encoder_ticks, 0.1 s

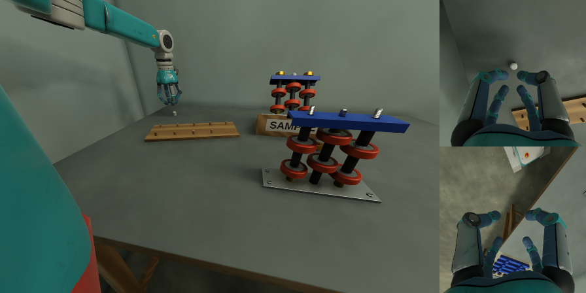R joints 130 80 -119 126 117 -71 37, 355 -285 218, 0 0 -100, 94 33 0, 57, tips 0 -35 123, 35 0 123, 0 35 123, -35 0 123. L joints 60 80 -70 51 -81 76 -28, 467 674 66, 4 5 -100, 98 -21 3, 25, tips 0 19 123, 19 0 123, 0 -19 123, -19 0 123. Torso joints 447. Base. Head 44 30. Camera 142 63 215, 62 60 -50, 69 -72 0
3529,2962,693,3480,3377,1236,2467,57,0,-35,123,35,0,123,0,35,123,-35,0,123,2731,2957,1249,2631,1129,2913,1729,25,0,19,123,19,0,123,0,-19,123,-19,0,123,447,0,0,2048,2548,2388

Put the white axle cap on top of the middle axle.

3529,2962,693,3479,3377,1236,2467,57,0,-35,123,35,0,123,0,35,123,-35,0,123,2724,2910,1247,2558,1129,2899,1695,25,0,19,123,19,0,123,0,-19,123,-19,0,123,447,0,0,2048,2548,2388
